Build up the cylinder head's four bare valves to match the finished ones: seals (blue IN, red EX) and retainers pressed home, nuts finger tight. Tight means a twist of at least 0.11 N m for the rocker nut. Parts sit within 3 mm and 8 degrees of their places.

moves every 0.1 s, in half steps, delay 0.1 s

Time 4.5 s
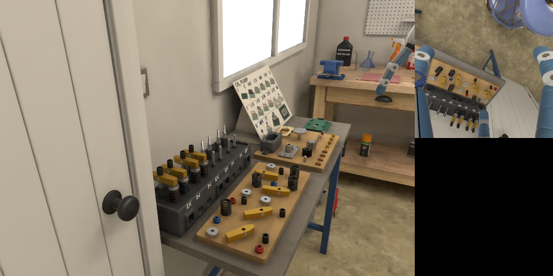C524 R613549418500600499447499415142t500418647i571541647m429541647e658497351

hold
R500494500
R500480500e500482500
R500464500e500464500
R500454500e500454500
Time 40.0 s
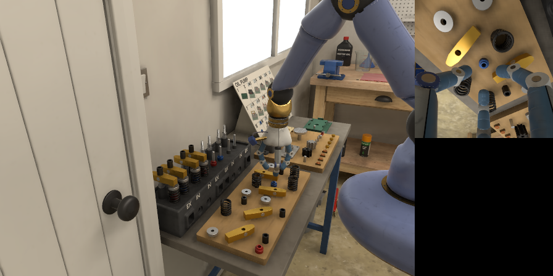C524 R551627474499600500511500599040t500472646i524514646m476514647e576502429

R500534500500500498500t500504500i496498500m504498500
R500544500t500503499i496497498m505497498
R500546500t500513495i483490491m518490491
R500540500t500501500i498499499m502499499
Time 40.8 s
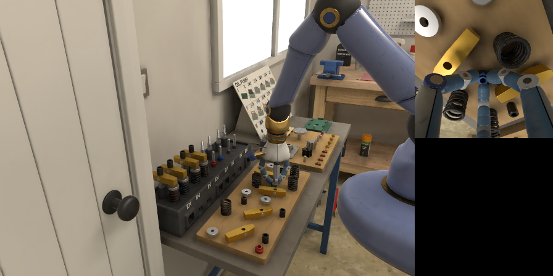C524 R551640474501600500511500599013t500483644i512507642m488506643e570509435

Rm495503502
hold
Rt500501501i499500501m501500501
Rt500504500i496498500m503498500
Rm504498500
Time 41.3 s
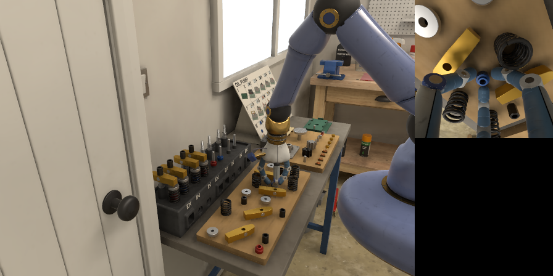C524 R551640474500600500511500599025t500479647i518510647m482510647e569509435

Rt500507497i491495496m508495496
Rt500519490i477487485m524486485
Rt500522488i473484481m527484481
Rt500522488i474485481m527484481
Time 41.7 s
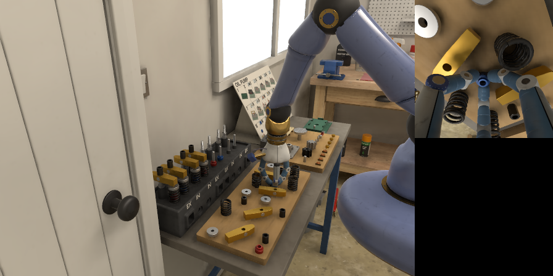C524 R551641474500600500511500599013t500484645i512507644m488508645e569509435

Rt500524486i475484481m525484480
R500498500t500523486m524484481
R500490500t500523487i477485482m523484482
R498478502
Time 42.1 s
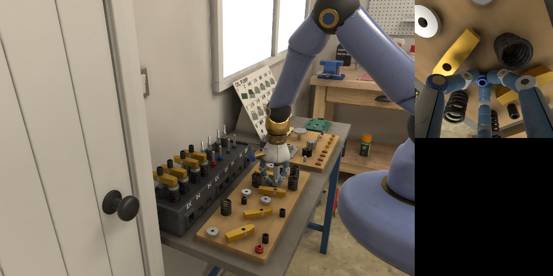C524 R551640474500600500511500599012t500484645i511507644m489508644e570509435

R493458509500494500500
R482440518500484500500i478484483m522483483
R464436534500470500500
R450442550500458500500
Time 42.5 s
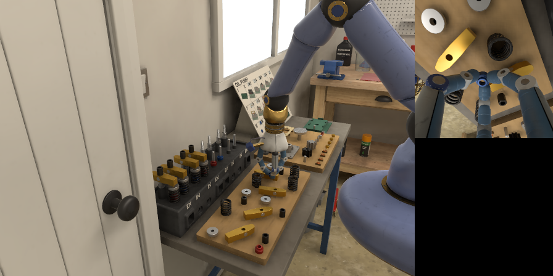C524 R547629478500600500499500600012t500484645i511507644m489507644e573505432

R439448562500450500500
R435452562500448500500
R437454562500448500500t500522487i478485484m521483483e483522528
R437454564502448500500
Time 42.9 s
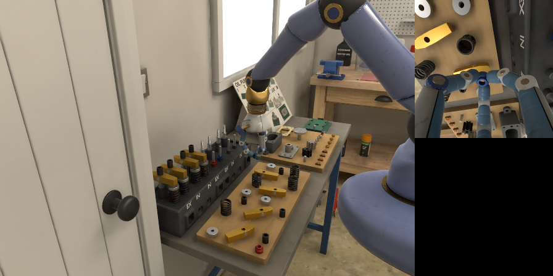C524 R533618491500600499462501593012t500484645i511507644m489507644e572508438

R437456562502448502500
R437458562500448502500
R444466555500454502500
R455478546500462502500t500523486i479484484
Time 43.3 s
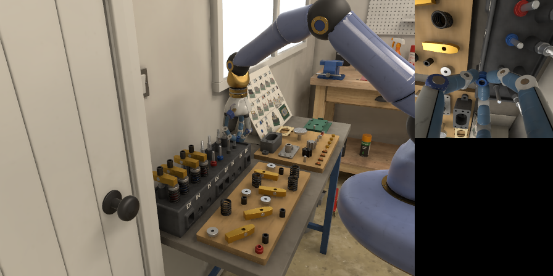C524 R520610504500600500431500572013t500484645i511507644m488507644e568515447

R469494530500474502500
R484506518500486502500
R493506507
R498502500
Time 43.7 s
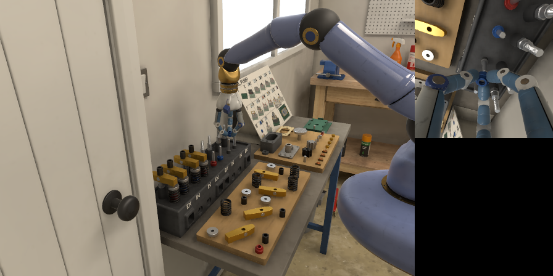C524 R516609508500600499422500563013t500484645i511506644m488507644e567520451

hold
R500500500502500500500
hold
Ri479484484m521482483
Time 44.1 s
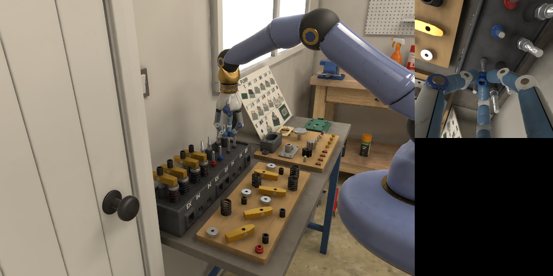C524 R516610508500600500422500563013t500484645i511506644m488507644e567520451

R498506502500500496500
R494512503499500494500
R494518503
R498520500498500498500
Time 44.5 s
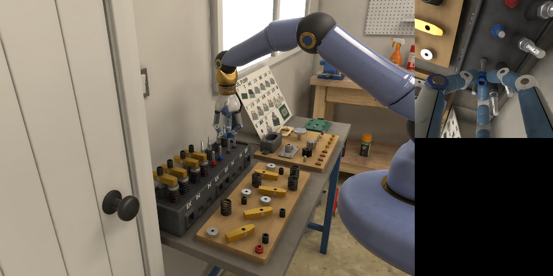C524 R515612509502600500422502563013t500483645i511506644m488506644e565523452

R500520500
R500524500
R500530500
R500536500t500524485
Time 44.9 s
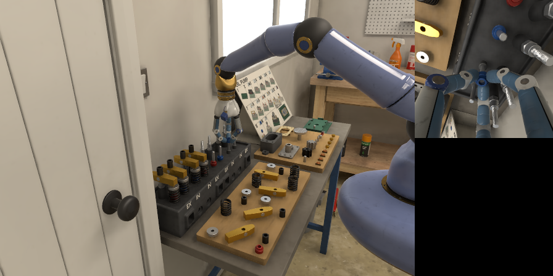C524 R515616509503600499422503563013t500483646i511506644m488506644e564525453

R500536500
R500534500
R500526500
R500520500t500525485i479483484
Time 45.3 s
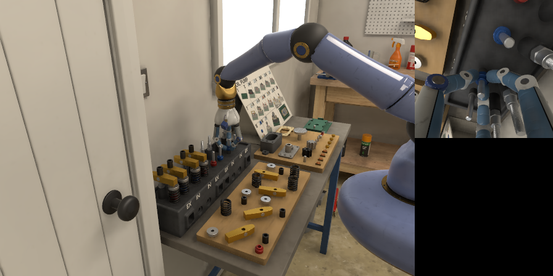C524 R515624509503600499422503563013t500483645i511506644m488506644e563528454

R500514500i479483483m522482482
R500514500
R500512500
Rt500526484
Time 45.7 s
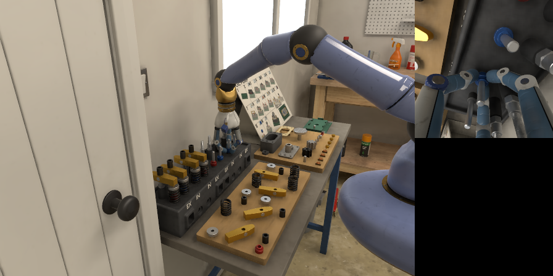C524 R515626509503600499422503563013t500483645i511506644m488506644e562529454

R500504500i478482483m523482482
R500498500t500527483m523482481
R500498500m523481481
R500498500
Rm523482482
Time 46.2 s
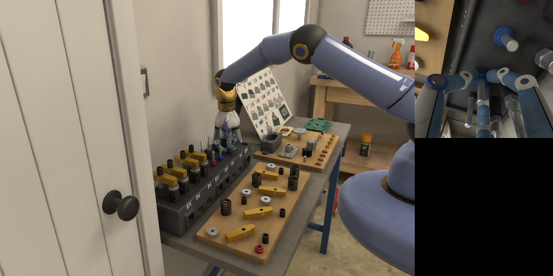C524 R515625508503600499422503563013t500484645i512506645m488506645e562528454

hold
Rt500520489i483487488m518487488
Rt500507497i494495497m506495497
Rt500499500i501500500m500500499
Rt500499500i501500500m499500500
Rt500499499i501501499m499500499
Rt500499500i501501500m499500500
hold
Rt500499500i501500500
R500498500
R500488500
R500472500t500501500
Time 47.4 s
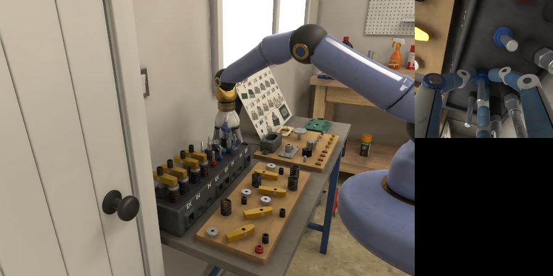C524 R515625509503600499422503563019t500480646i514508645m486508645e562528454

R502446496i501501500m499501500
R503428488500498500500t500500501i503502501m497502501
R505432457500496500500t500499501i503503501m497503501
R509450424500494500500t500498500i503502501m497503501
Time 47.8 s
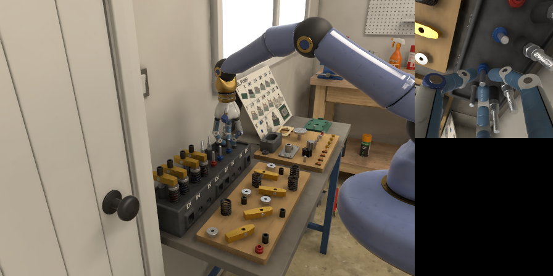C524 R515613507502600499422502562021t500480646i516509645m484508645e566520449

R510472400500492500500t500498500i502502501m498502501
R514492394500492500500e520448431
R513506392500492500500
R511514392500492500500m499500500
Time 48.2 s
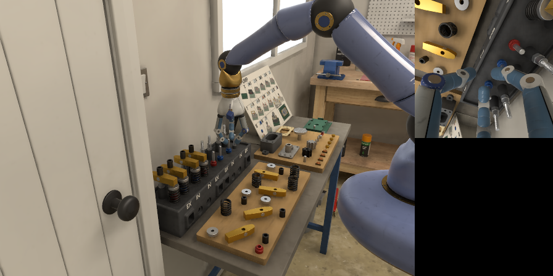C524 R517608489501600500419501558026t500478646i518510646m482511646e570510439

R511516392498490498500i501500500
R511518392498490498500
R512518394498492500500
R514518394500492500500
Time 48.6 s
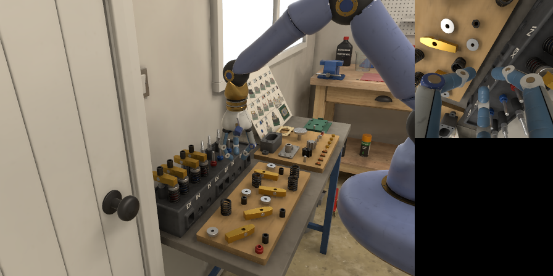C524 R520612466501600500415501553027t500478646i519511646m481511646e574503427

R514518394500490500500
R511518392498490500500
R512518396498492500500
R512518396498492500500
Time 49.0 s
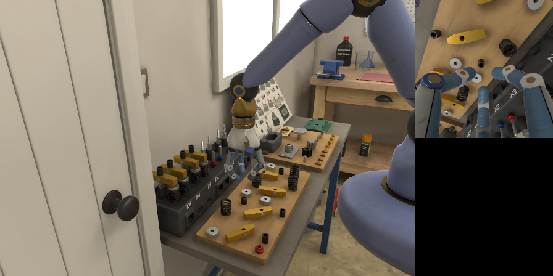C524 R522616443501600500412500547028t500478646i519511646m481511646e578499418

R512518400500492500500
R511518404500492500500
R509520408498492502500
R510522414498492500500
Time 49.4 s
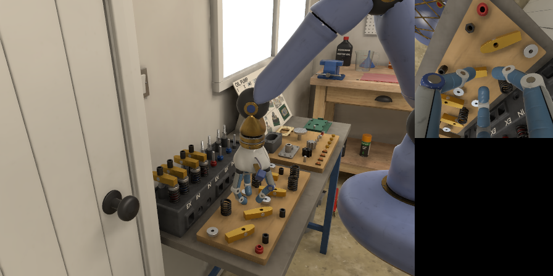C524 R525620419500600501409500541028t500478646i519511646m481511646e579498408

R509522422498494500500
R508522431500496500500
R506520451500496500500
R505518471
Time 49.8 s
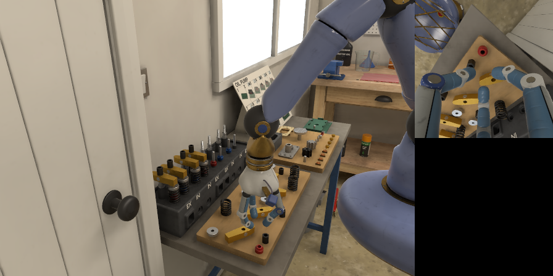C524 R526625405500600501407500538028t500478646i519511646m481511646e579499402

R503510488
hold
hold
hold
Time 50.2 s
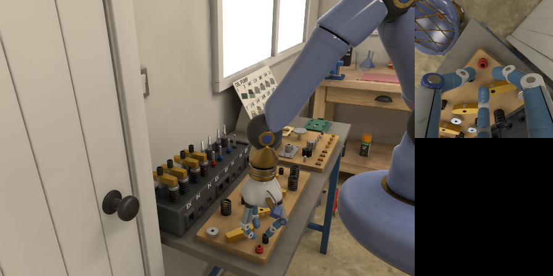C524 R527627401500600501407500537028t500478646i519511646m481511646e578500401

R500508502
R500520502
R500534502
R500544504502500498500
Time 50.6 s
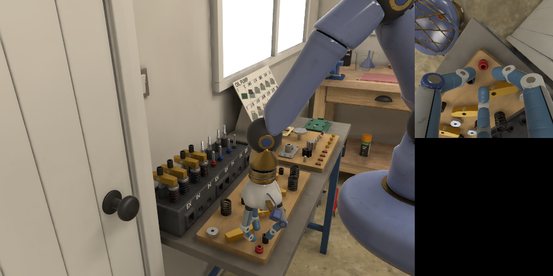C524 R527630401500600501407500537028t500478646i519511646m481511646e576501400

R502546504
R500542502500500500500
R500530500
R500520500
